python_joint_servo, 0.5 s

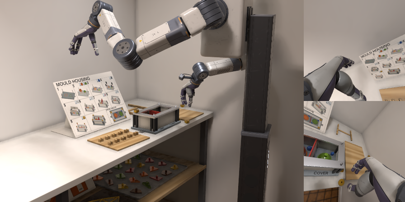R joints -31 39 -19 125 -16 -77 86, 297 -324 114, 0 0 -100, 72 -69 0, 38, tips 15 20 124, 24 73 125, 6 73 125, -10 40 66, -21 39 60. L joints 59 16 -39 87 27 -94 34, 671 100 428, 0 0 -100, -100 5 0, 96, tips 15 12 123, 21 -106 124, 4 -106 125, -13 -107 122, -28 -104 102. Torso joints 915. Base. Camera -283 1721 666, 35 -90 -25, -93 -36 0
right.servo_j([-0.534, 0.689, -0.323, 2.187, -0.281, -1.335, 1.509])
right.gripper.move(0.038)
right.move_thumb(0.015, 0.020, 0.124)
right.move_index(0.024, 0.073, 0.125)
right.move_middle(0.006, 0.073, 0.125)
right.move_ring(-0.010, 0.040, 0.066)
right.move_little(-0.021, 0.039, 0.060)
left.servo_j([1.030, 0.272, -0.686, 1.511, 0.470, -1.634, 0.600])
left.gripper.move(0.096)
left.move_thumb(0.015, 0.012, 0.123)
left.move_index(0.021, -0.106, 0.124)
left.move_middle(0.004, -0.106, 0.125)
left.move_ring(-0.013, -0.107, 0.122)
left.move_little(-0.028, -0.104, 0.102)
torso.move(0.915)
base.move(0.000, 0.000, 0.000)

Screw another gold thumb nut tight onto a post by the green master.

right.servo_j([-0.499, 0.628, -0.380, 1.997, -0.357, -1.201, 1.563])
right.move_middle(0.006, 0.074, 0.125)
left.servo_j([1.029, 0.272, -0.686, 1.512, 0.469, -1.633, 0.600])
